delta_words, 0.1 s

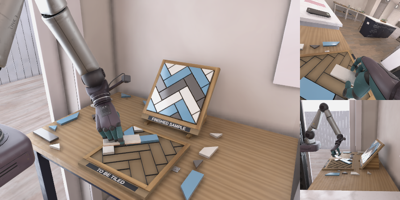R -94 429 653, 28 96 7, 23 1 -97, 21, tips 17 22 107, 17 70 108, 7 45 63, -10 43 56, -22 42 51. Base. Camera 501, 0 40 92, 100 0 0

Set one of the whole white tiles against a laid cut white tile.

R right 1 down 33 near 15 cw 1 close 15t500509497i501491497m500500501r500500500l500500500 B500500500
